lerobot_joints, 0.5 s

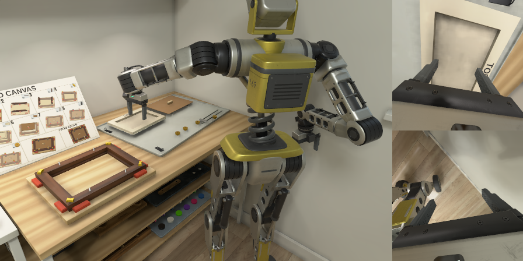R joints -52 12 5 135 0 -85 0, 113 -307 -16, -1 -20 -98, 11 -97 20, 110. L joints 48 56 -56 67 70 -80 -40, 475 445 58, 0 0 -100, 73 68 0, 88. Torso joints 484. Base. Camera -822 446 637, 86 -21 -46, -22 -98 4
{"right_j1.pos": -52.0, "right_j2.pos": 11.8, "right_j3.pos": 5.3, "right_j4.pos": 135.1, "right_j5.pos": 0.0, "right_j6.pos": -85.0, "right_j7.pos": -0.2, "right_grip.pos": 100, "left_j1.pos": 48.2, "left_j2.pos": 55.6, "left_j3.pos": -55.8, "left_j4.pos": 67.3, "left_j5.pos": 69.9, "left_j6.pos": -80.0, "left_j7.pos": -40.4, "left_grip.pos": 80, "t1.pos": 483.8, "forward.pos": 0.0, "left.pos": 0.0, "turn_left.pos": 0.0}

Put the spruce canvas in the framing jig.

{"right_j1.pos": -52.0, "right_j2.pos": 11.8, "right_j3.pos": 5.3, "right_j4.pos": 135.1, "right_j5.pos": 0.0, "right_j6.pos": -85.1, "right_j7.pos": -0.2, "right_grip.pos": 100, "left_j1.pos": 46.8, "left_j2.pos": 53.5, "left_j3.pos": -56.1, "left_j4.pos": 64.0, "left_j5.pos": 69.0, "left_j6.pos": -77.1, "left_j7.pos": -41.6, "left_grip.pos": 80, "t1.pos": 483.8, "forward.pos": 0.0, "left.pos": 0.0, "turn_left.pos": 0.0}
